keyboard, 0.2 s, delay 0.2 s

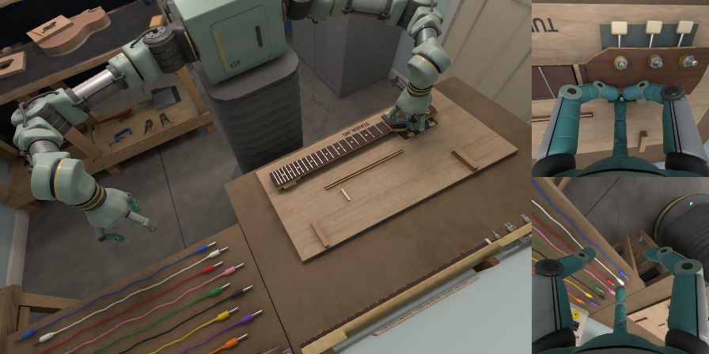R -445 575 243, 0 100 0, 70 0 71, 80, tips 0 -48 147, 42 24 147, -42 24 147. L 357 690 593, 7 99 8, 59 -11 80, 8, tips 0 13 132, 10 -5 133, -10 -6 132. Base. Camera 739, -14 84 52, 99 16 0

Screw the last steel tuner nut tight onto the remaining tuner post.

R> x1 L> i2 e25 j2 x8
